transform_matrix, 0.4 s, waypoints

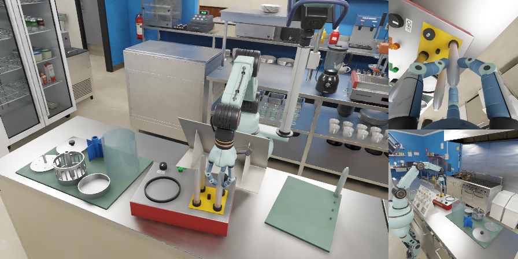R 588 60 222, 0 0 -100, 100 8 0, 17, tips 0 -16 147, 15 8 146, -14 9 146. Base. Camera 1302 253 852, -80 -33 -50, -40 91 3
matrix: -0.077 0.997 0.001 0.588 0.997 0.077 -0.002 0.060 -0.002 0.001 -1.000 0.222; gripper: 0.017; thumb: 0.000 -0.016 0.147; index: 0.015 0.008 0.146; middle: -0.014 0.009 0.146
base: 0.000 0.000 0.000

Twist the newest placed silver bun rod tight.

matrix: 0.759 0.651 -0.002 0.589 0.651 -0.759 -0.001 0.059 -0.003 -0.001 -1.000 0.222; gripper: 0.004; thumb: 0.000 0.006 0.135; index: -0.011 -0.006 0.129; middle: 0.011 -0.008 0.128
